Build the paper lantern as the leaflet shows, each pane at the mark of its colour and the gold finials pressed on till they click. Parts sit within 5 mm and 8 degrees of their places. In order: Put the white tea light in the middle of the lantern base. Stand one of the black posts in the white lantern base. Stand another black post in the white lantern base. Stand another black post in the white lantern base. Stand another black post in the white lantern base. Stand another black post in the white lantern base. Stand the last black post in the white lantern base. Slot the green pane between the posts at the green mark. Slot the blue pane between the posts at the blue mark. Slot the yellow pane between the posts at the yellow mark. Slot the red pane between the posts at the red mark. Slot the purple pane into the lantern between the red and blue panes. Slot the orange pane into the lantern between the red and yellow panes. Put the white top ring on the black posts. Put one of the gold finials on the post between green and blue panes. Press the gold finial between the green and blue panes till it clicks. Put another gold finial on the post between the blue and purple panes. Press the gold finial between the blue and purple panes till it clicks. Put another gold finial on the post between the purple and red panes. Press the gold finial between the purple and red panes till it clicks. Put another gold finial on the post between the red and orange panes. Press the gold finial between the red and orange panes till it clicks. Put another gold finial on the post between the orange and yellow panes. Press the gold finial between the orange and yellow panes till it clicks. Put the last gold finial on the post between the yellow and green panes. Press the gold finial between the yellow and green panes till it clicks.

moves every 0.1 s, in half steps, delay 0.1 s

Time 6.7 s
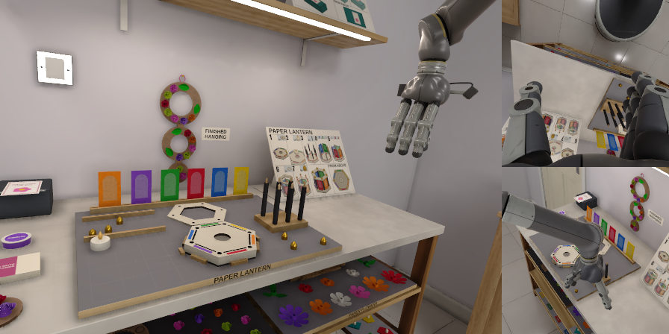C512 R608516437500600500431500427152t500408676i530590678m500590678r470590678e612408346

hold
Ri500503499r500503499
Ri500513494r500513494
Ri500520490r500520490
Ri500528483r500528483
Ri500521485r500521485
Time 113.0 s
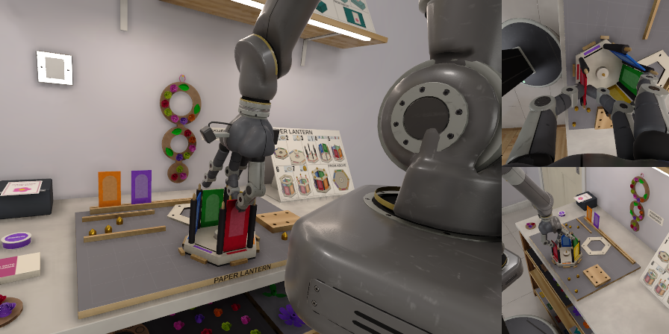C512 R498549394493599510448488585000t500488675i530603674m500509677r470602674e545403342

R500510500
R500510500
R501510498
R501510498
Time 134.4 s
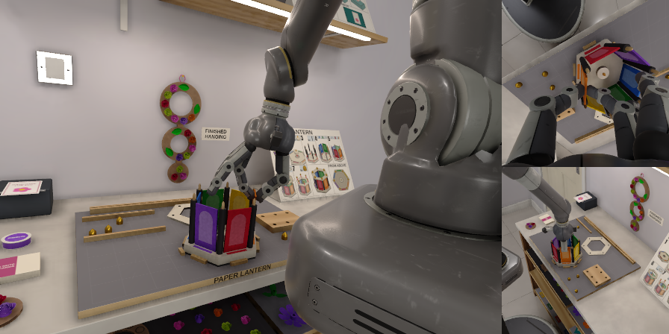C512 R507549409487599500401487498000t500488674i530596676m500510676r470595676e548405353

R500510500
R500510500
R500510500
R500512500
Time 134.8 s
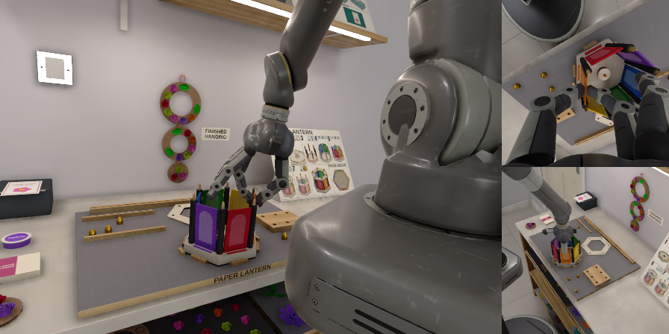C512 R507551409487599500401487498000t500488674i530596676m500510676r470595676e547405356

R500510500t500504498m500495498e506504512
R500506500t500501500m500499500
R500502500t500499500m500501500
Rt500497500m500502500
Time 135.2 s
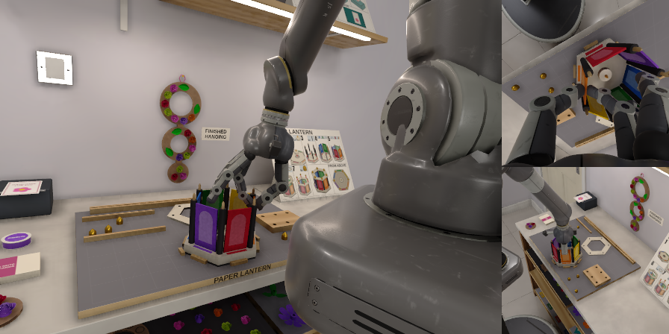C512 R507553409487599500401487498000t500488675i530596676m500511677r470595676e548406358

Rt500496500m500503500
Rm500503500
Rt500496500i500508496m500503500r500508496
Rt500496501i500517490m500504501r500517491
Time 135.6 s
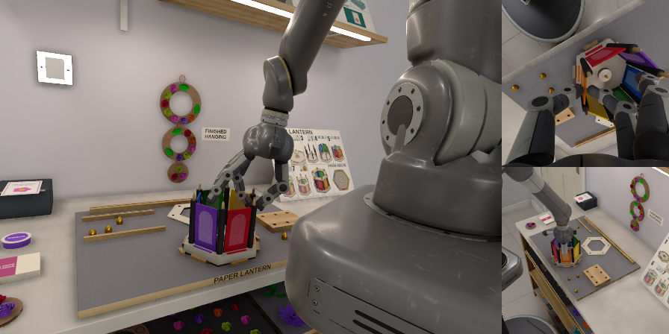C512 R507553409487599500401487498006t500484675i530596676m500514677r470595676e548406358

Ri500517490r500522486
Rt500497501i500516489m500503501r500519487
R500496500i500513490r500512491
R500488500i500510492r500508494
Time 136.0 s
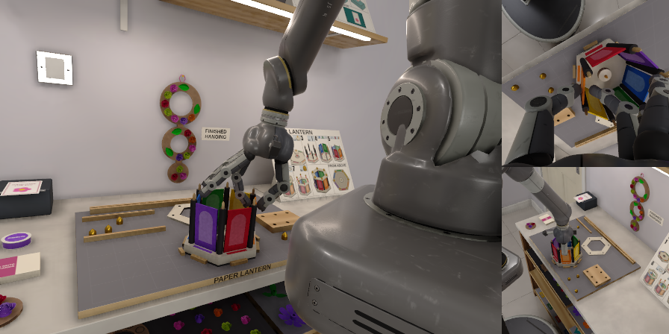C512 R507553409487599500401487498013t500480676i530616664m500517678r470619662e548406358

R500478500
R500470500i500503497r500502498
R500474500i500502498r500503497
R500486500
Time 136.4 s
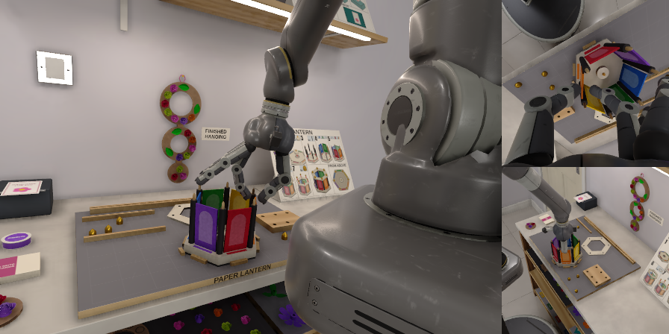C512 R507548409487599500401487497014t500480676i530623658m500518678r470622659e548405354

hold
hold
hold
Rt500497501m500504501
Rt500481506m500519506
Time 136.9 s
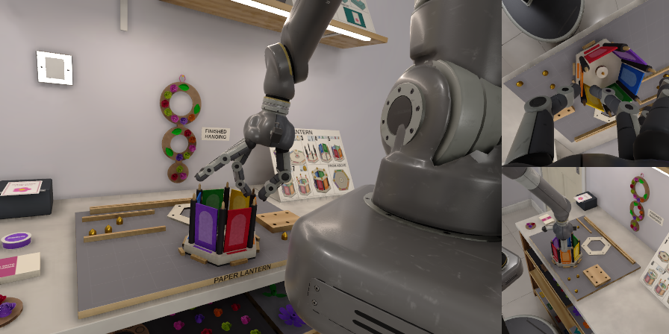C512 R507547409487599500401487498014t500480676i530624657m500518678r470622659e549404352

Rt500456507m500544506
Rt500438501m500560501
Rt500443494m500553494
Rt500463492
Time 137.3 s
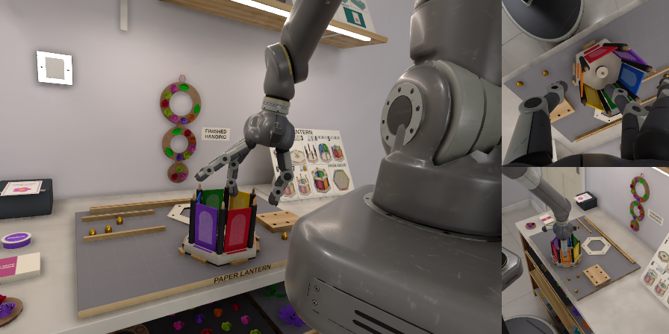C512 R507547409487599500401487498091t500444684i530624657m500558685r470622659e549404352

Rm500514496
hold
hold
R491502506500496500500t500506499m500492500
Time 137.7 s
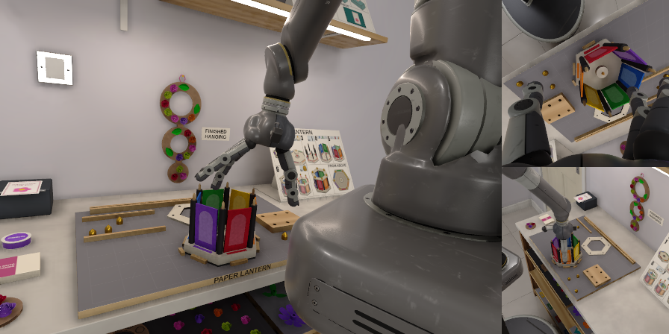C512 R507547409487599500401487498152t500408676i530624657m500590678r470622659e549404352

R481502513500492500500t500511500m500488500
R456506530500478497500t500511499m500489499
R434512543500464497500t500510499m500490499
R421528551501456496500t500508500m500489500
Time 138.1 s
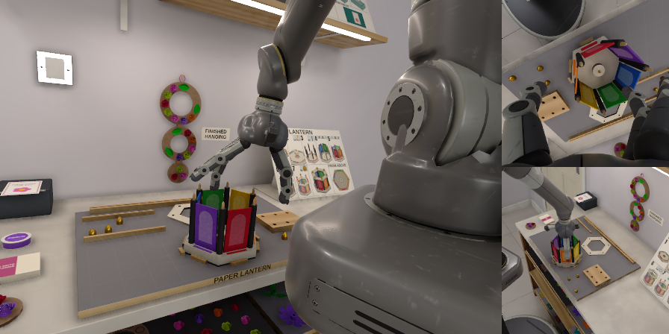C512 R502547412488599499401488489138t500418676i530624657m500579679r470622659e547406358

R418540551502450497500t500507500m500488500
R416548550504448498500t500507500m500488500
R421560551504448495500t500507500m500484502r500503497
R418558551504448495500t500507499m500487500
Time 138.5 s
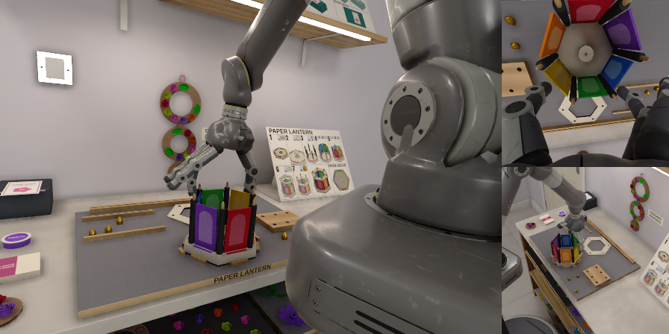C512 R484555423491599495412490453117t500427676i530625657m500567678r470622659e539416378

R419554550505450496500t500507499m500488500
R422552549506454499500t500507500m500488500r500503497
R426550547506458499500t500508500m500488494
R446538537504470501500t500510500m500488489
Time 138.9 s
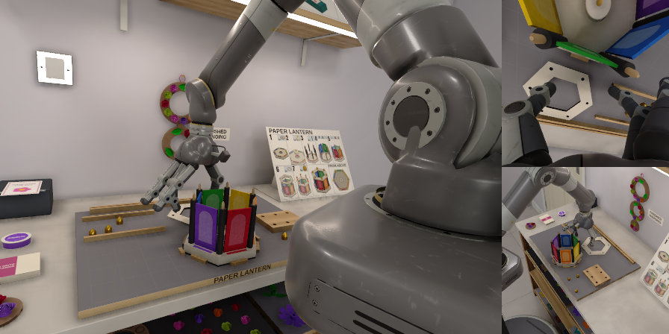C512 R466568435497600494436494423094t500434676i530625657m500552678r470621660e526432394

R465522521504484501500t500511500m500487483
R485508511502494501500t500510500m500488488
R496502502502498501500t500510499m500496493
R502500501t500512492m500497498
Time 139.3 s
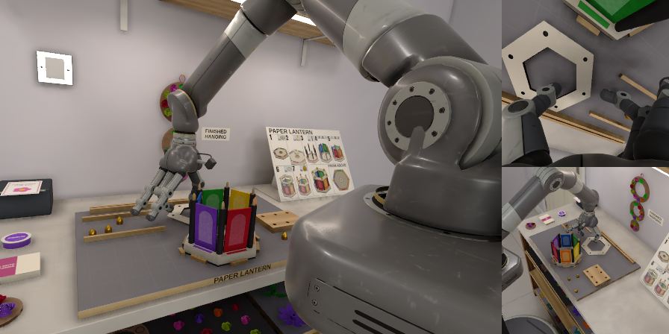C512 R457574440498600496449495414065t500445676i530625657m500534662r470621660e520441400

Rt500512488m500498500
Rt500512484
Rt500511490m500499500
Rt500502500i500498502m500496498r500503498
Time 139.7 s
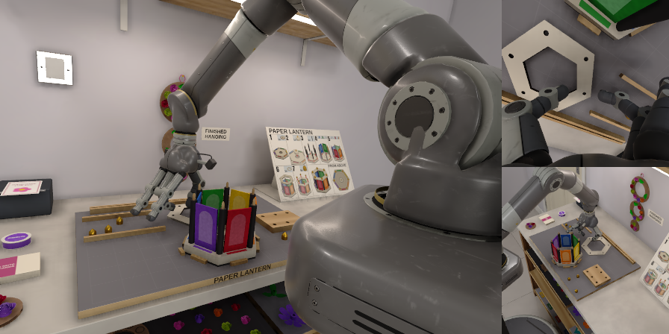C512 R457574440498600496450496414047t500461665i530625657m500531660r470621660e520440399

Rt500496504i500501500m500499500r500504496
Rt500499497
Rt500502496r500502498
R500502500t500504496i500499500
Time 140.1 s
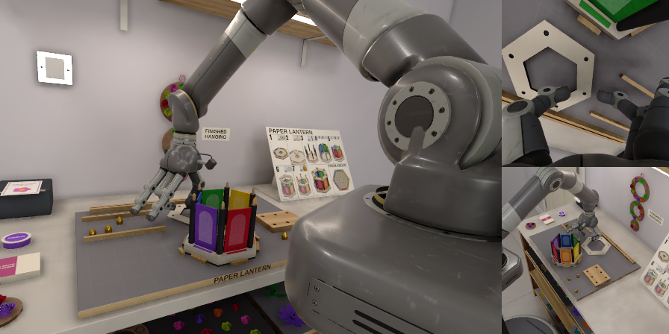C512 R457574440498600496449496414043t500463662i530625656m500529660r470624658e520440400

R498510499t500503499
R498520499t500499500i500501499m500497499
R500530500t500504498i500501499m500491497r500495504
R500532500t500506500i500504496m500495500r500501500
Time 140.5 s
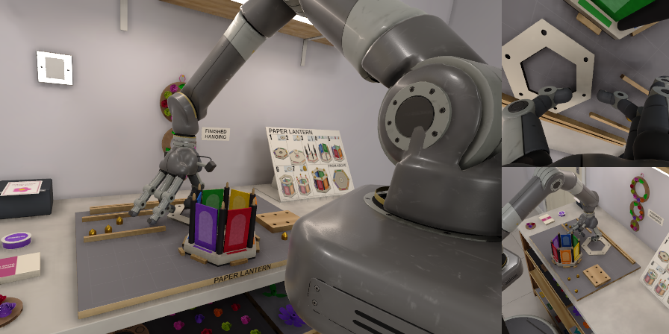C512 R457576440498600496449496414040t500466658i530620661m500529660r470625657e519442400

R500524500t500506500m500496501r500501499
R498512499t500505500
R498504499t500504500
Rt500504500
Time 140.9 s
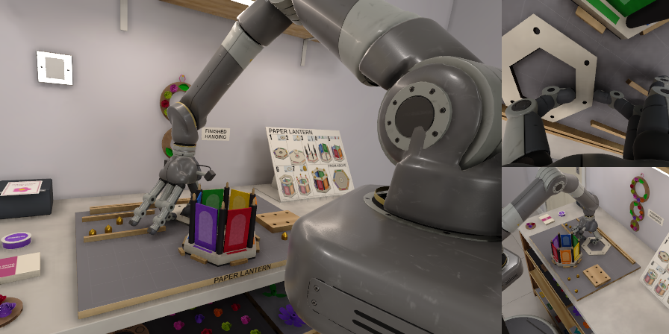C512 R457582440498600496449496414029t500471658i530620661m500523660r470624657e518445402

Rt500501499m500496498r500499501
Rt500503498i500501499m500491497r500494505
Rt500502499i500498501m500494498r500493506
Rt500503498i500498502m500494498r500492506
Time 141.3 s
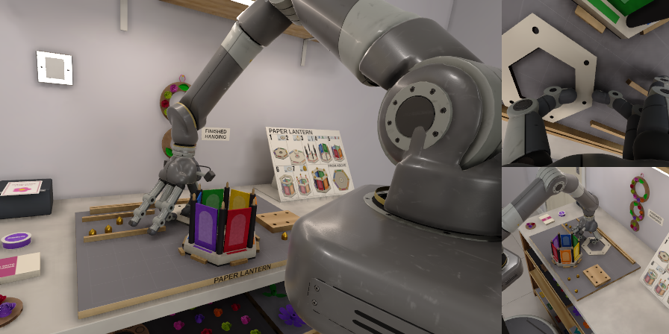C512 R457582440498600496449496414024t500473658i530619662m500521659r470623658e518445402

Rt500505498i500499501m500493497r500492506
Ri500501499m500492497r500492505
Rt500506498i500499500m500491497r500493505
Rm500490496r500494504
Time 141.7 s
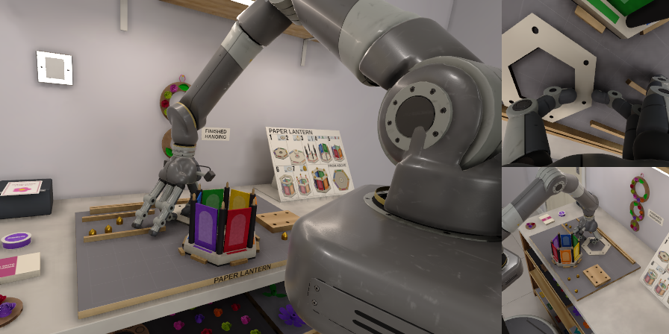C512 R457582440498600496449496414023t500473658i530615665m500520660r470613666e518445402

Rt500507497i500495503m500489495r500495504
Rt500508497i500492505m500488495r500493504
R502498501t500509496i500492505m500487494r500493504
R502488501i500492505r500493504
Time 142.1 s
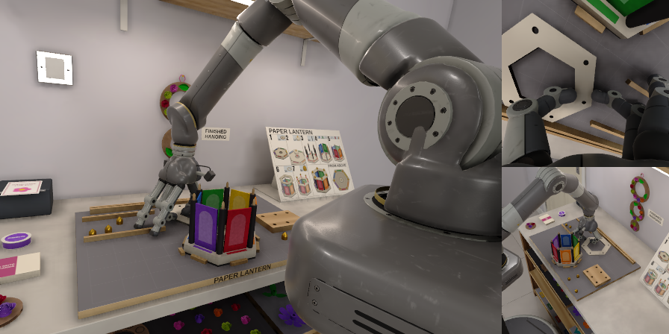C512 R457582440498600496450496414023t500473658i530610668m500520660r470607670e518445402

R501472498i500492505m500486493r500493504
R504446491t500510495i500493504r500494503
R509422481r500495502
R511410478
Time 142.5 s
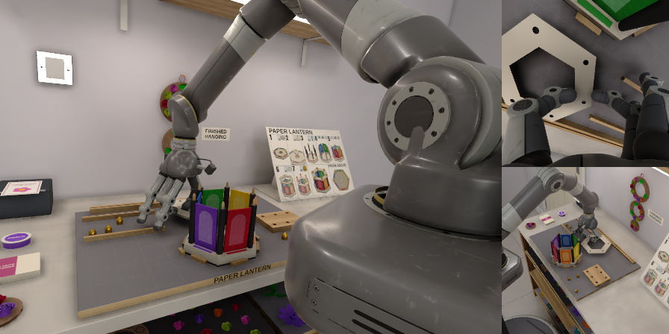C512 R457575439497600496450496414023t500473659i530601674m500520660r470599674e520440399

R512410477i500497501r500497501
R510410475498498499500
R514412473
R515428469i500498501
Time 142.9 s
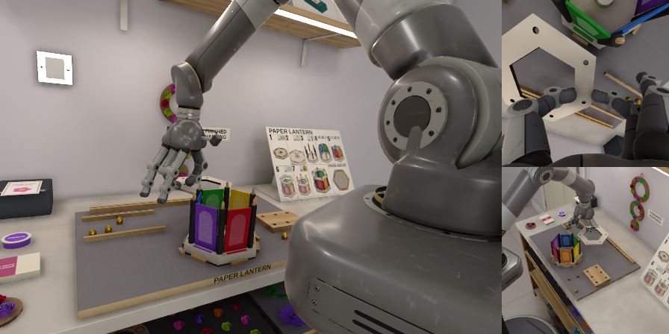C512 R460555434497600497450496414023t500473659i530597676m500520660r470595676e526427390

R518450461
R527474443
R538492424
R543500415500498500500
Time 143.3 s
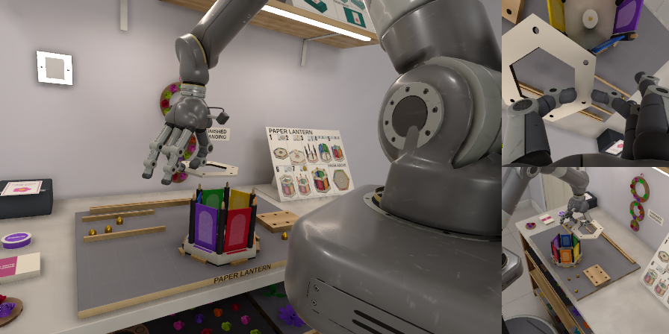C512 R464543425497600496450495413023t500473659i530595676m500520660r470595676e532418379

R543502415
R541504416498498499500
R538506421
R530508438
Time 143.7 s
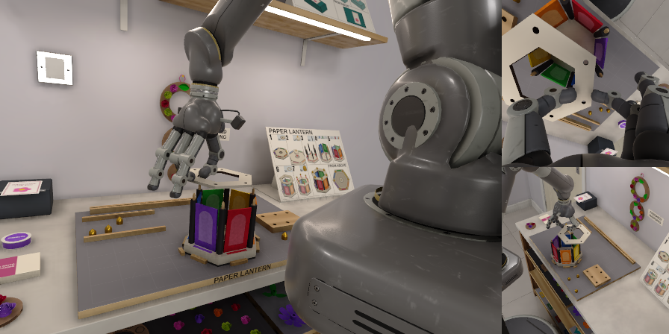C512 R474544406497600497451496413023t500473659i530595676m500520660r470595676e538410366

R522506459
R510504480
hold
hold
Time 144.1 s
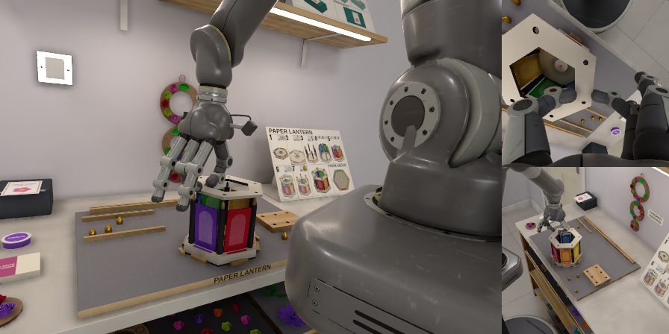C512 R479545396497600496451496413023t500474659i530595676m500520660r470595676e540407359

hold
hold
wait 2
R500500500501500498500
R500502500504498498500
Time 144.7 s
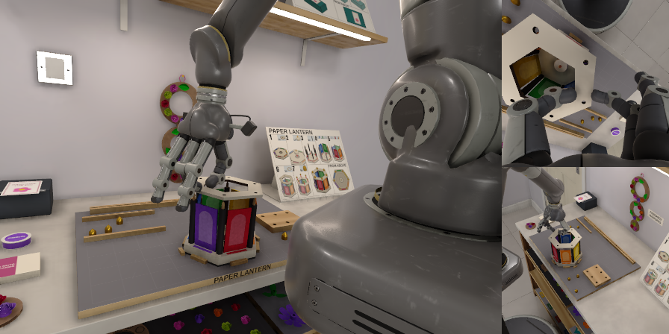C512 R479545396498600496451495413023t500474659i530595676m500520660r470595676e540407360

R500506500504498498500
R500510500
R500512500
R500510500
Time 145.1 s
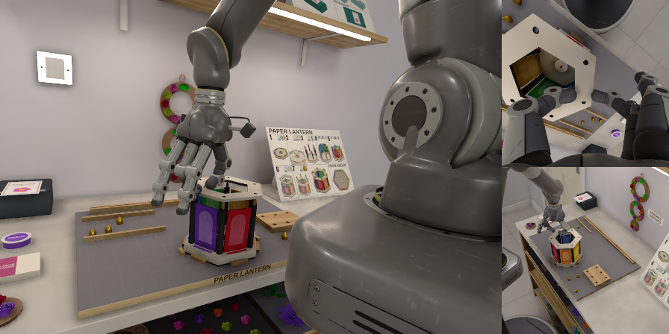C512 R479546396499600498452498412023t500474659i530595676m500520660r470595676e539408360

R500510500
R500510500
R500510500
R500510500
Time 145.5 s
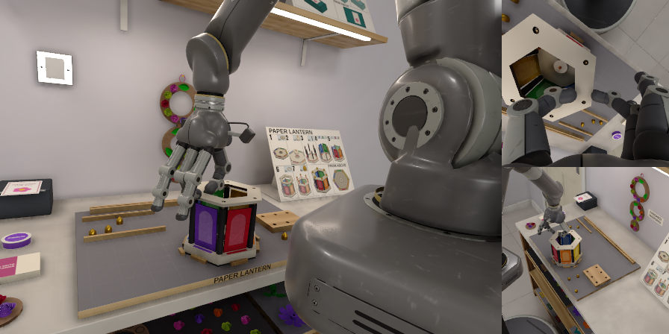C512 R479549396499600498452497412023t500474659i530595676m500520660r470595676e538409362

R500508500t500505498m500492497
R500506500t500501500m500499500
Rt500498500m500502500
Rt500497500m500503500
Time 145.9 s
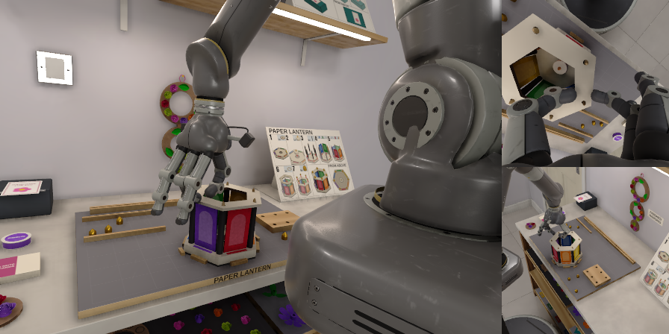C512 R479551396499600498452497412023t500473659i530595676m500520660r470595676e537409363

Rt500495500m500505500
Rt500494500i500515492m500509500r500514493
Ri500517491r500520489
Rt500498499i500517490r500517490
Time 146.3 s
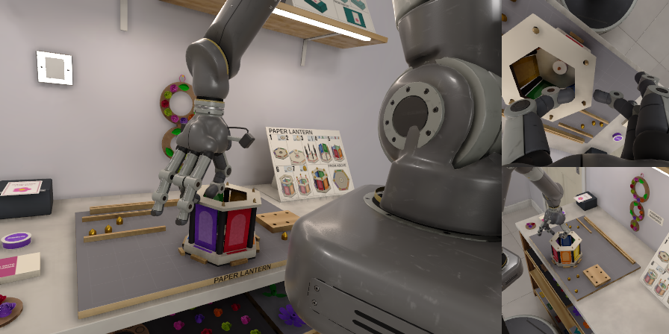C512 R479551396499600498452498412032t500469659i530598675m500525660r470598675e537409363

Ri500515489r500515489
Ri500512490r500512491
R500494500i500510492
R500486500r500505496
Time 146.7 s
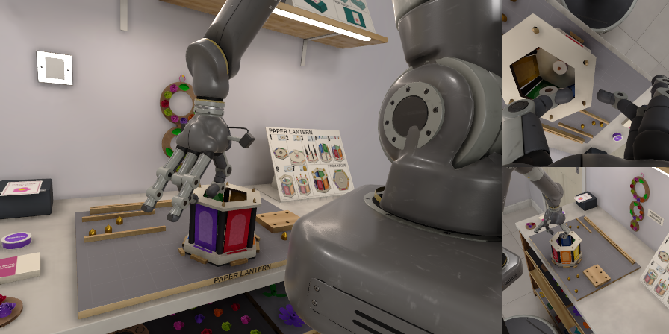C512 R479551396499600498452498412039t500467658i530618662m500530660r470619661e537409363

R500468500
R500446500
R488446506t500509500m500495499
R468466516t500511500
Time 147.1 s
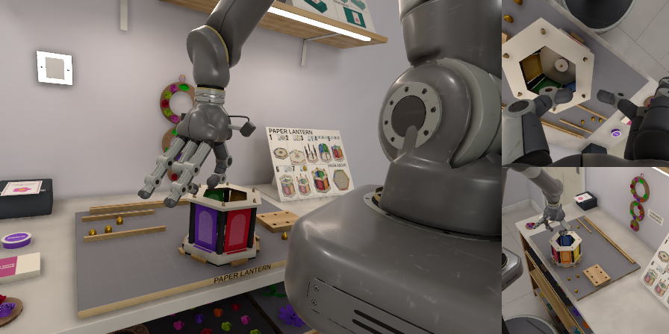C512 R479544396499600498452498412039t500467658i530624657m500530660r470624657e540407358

R443486530498506499500t500505500m500495500
R426500540498514499500t500502500m500495500
R419516543500522500500t500501500m500495500
R421534541500528500500m500495500
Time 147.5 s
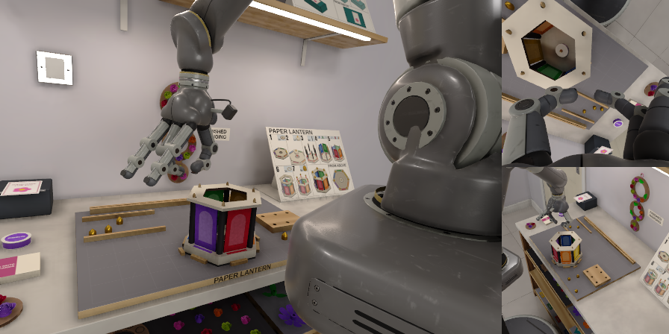C512 R467539402499600497448497415026t500475658i530624657m500524660r470624657e536410364

R424548539500532503500t500503500m500497500
R428556537500532503500t500500499m500498499
R431560536500532503500t500503498i500497502m500494497r500495504
R431562536502532501500t500500499i500500499m500498500r500501500
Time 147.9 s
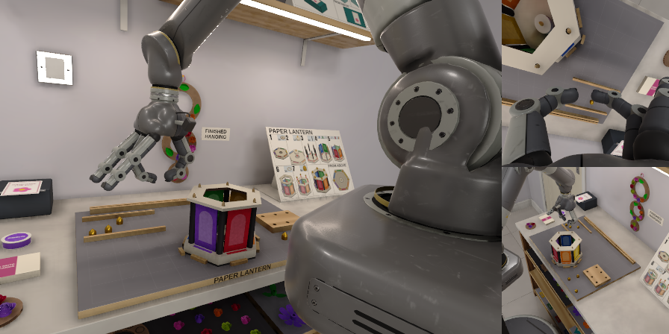C512 R450549410499600497429497429020t500477658i530624657m500520660r470624657e522420377

R431562536502528501500t500503499i500497502m500495498r500497503
R432562535502522504500t500501501i500503498m500503502r500503498
R435562534502514504500
R437560536
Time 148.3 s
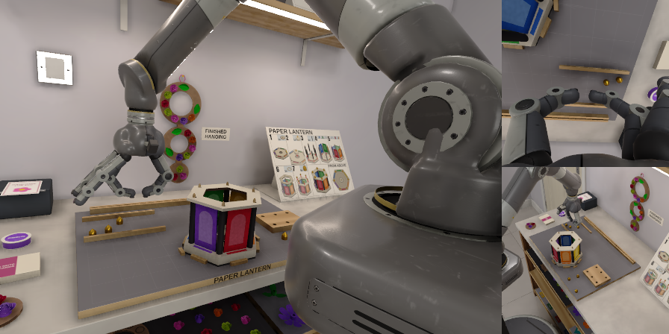C512 R435563418498600497416497446014t500478657i530623658m500516658r470623658e507434386

R446550530
R462534522
R479516512
R492506504
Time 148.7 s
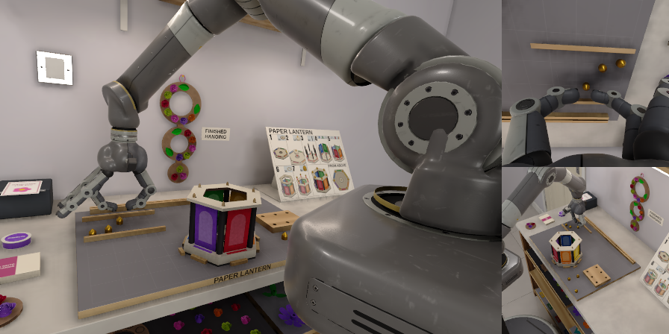C512 R423573425498600497415497448017t500478658i530625657m500519660r470624658e498448390

hold
hold
hold
hold
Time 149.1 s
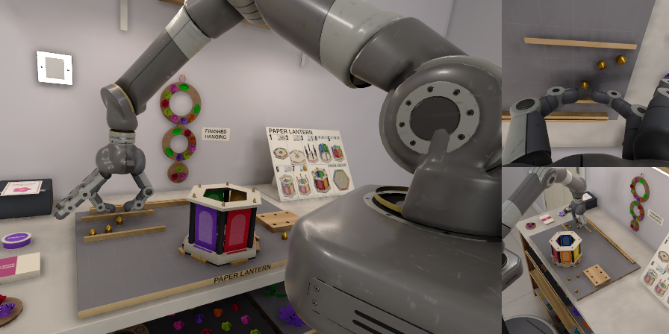C512 R422574425497600498415496448017t500478658i530625657m500519660r470624658e497449391

hold
hold
R500518497
R500534497t500505500m500496500
R498534499t500502500i500499500m500498499
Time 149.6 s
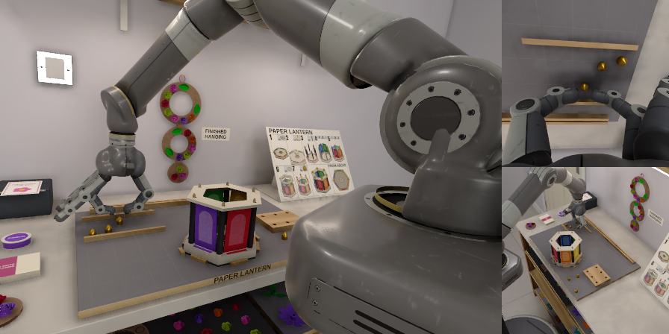C512 R422577425497600498415496448017t500478658i530625657m500519660r470624658e497450391

R500522500t500503499i500496503m500495498r500497502
R502510501t500499500i500501499m500499500r500501499
Rt500501499i500502498m500497499r500501499
R500500500t500502500i500506495m500499501r500505496
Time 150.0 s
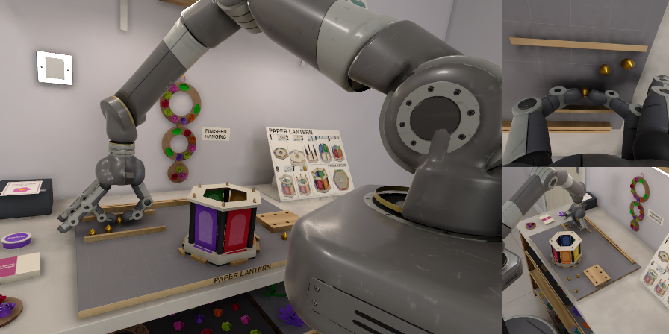C512 R422581425497600498415496448011t500481657i530620662m500515659r470620661e495453392

Rt500501500m500499500
Rt500502499i500501499m500497499r500499500
Ri500496504m500496498r500495505
Rt500503499i500493506r500492506
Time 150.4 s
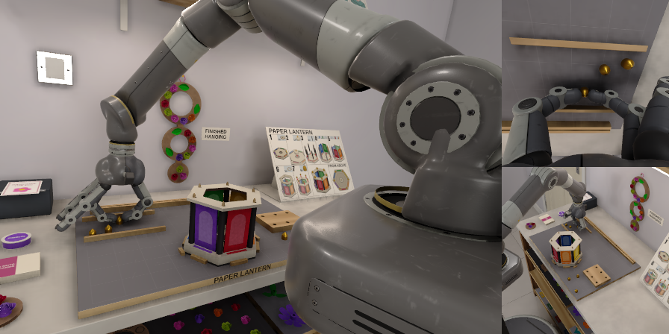C512 R422581425497600498415496448009t500482657i530622659m500514659r470622659e495453392

Ri500493505r500492506
Ri500495504m500496499r500492506
Ri500497502r500492505
Ri500495503r500492505
